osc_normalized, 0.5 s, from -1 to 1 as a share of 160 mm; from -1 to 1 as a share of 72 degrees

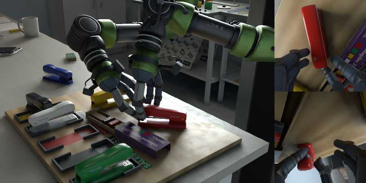R 433 -72 790, -52 38 -76, -66 -75 7, 53, tips 0 -35 145, 12 35 147, -12 35 146. L 438 -26 808, -6 -2 -100, 87 48 -7, 42, tips 0 30 146, 12 -29 147, -12 -29 147. Camera 872 525 1160, -54 -74 -40, -80 59 -1

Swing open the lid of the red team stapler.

[0.000, 0.001, 0.000, 0.000, 0.000, 0.000, 0.09, 0.000, -0.015, 0.002, 0.000, 0.000, 0.000, 0.000, 0.000, 0.000, 0.000, 0.001, 0.000, 0.000, 0.000, 0.000, 0.51, 0.000, -0.074, 0.000, 0.000, -0.069, 0.001, 0.000, 0.080, 0.007]
